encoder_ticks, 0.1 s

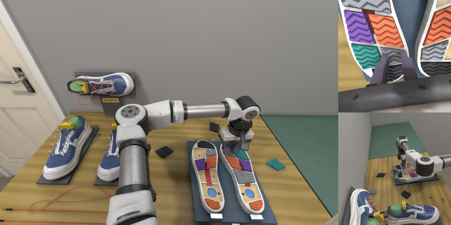R joints 6 94 89 104 86 90 89, 507 -423 857, 0 -1 -100, 32 95 -1, 24. Torso joints 569. Base. Camera 246 -33 1373, 72 -32 -62, -40 -91 0
2113,3114,3057,3226,3030,3073,3062,24,569,0,0,2048

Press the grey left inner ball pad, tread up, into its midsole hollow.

2112,3116,3054,3215,3023,3075,3056,24,567,0,0,2048
